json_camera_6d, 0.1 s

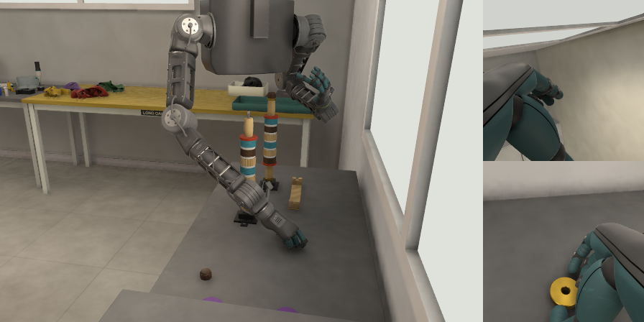R 166 263 1308, 32 73 60, 69 26 -68, 28, tips 16 17 107, 16 76 108, 7 43 74, -10 40 66. L 237 -317 1470, -77 -56 -31, -36 -3 93, 96, tips 15 12 123, 21 -106 124, 4 -106 125, -13 -107 122. Base. Camera 695, 1 -94 -34
{"right": {"position": [0.166, 0.263, 1.308], "rotation": [0.649, -0.632, 0.424, 0.691, 0.255, -0.677], "gripper": 0.028, "thumb": [0.016, 0.017, 0.107], "index": [0.016, 0.076, 0.108], "middle": [0.007, 0.043, 0.074], "ring": [-0.010, 0.040, 0.066]}, "left": {"position": [0.237, -0.317, 1.470], "rotation": [0.536, -0.825, 0.177, -0.355, -0.031, 0.934], "gripper": 0.096, "thumb": [0.015, 0.012, 0.123], "index": [0.021, -0.106, 0.124], "middle": [0.004, -0.106, 0.125], "ring": [-0.013, -0.107, 0.122]}, "base": [0.000, 0.000, 0.000]}

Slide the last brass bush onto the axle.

{"right": {"position": [0.167, 0.264, 1.309], "rotation": [0.649, -0.632, 0.424, 0.691, 0.255, -0.677], "gripper": 0.028, "thumb": [0.016, 0.017, 0.106], "index": [0.016, 0.076, 0.108], "middle": [0.007, 0.043, 0.074], "ring": [-0.010, 0.040, 0.066]}, "left": {"position": [0.237, -0.317, 1.470], "rotation": [0.536, -0.825, 0.177, -0.355, -0.030, 0.934], "gripper": 0.096, "thumb": [0.015, 0.012, 0.123], "index": [0.021, -0.106, 0.124], "middle": [0.004, -0.106, 0.125], "ring": [-0.013, -0.107, 0.122]}, "base": [0.000, 0.000, 0.000]}
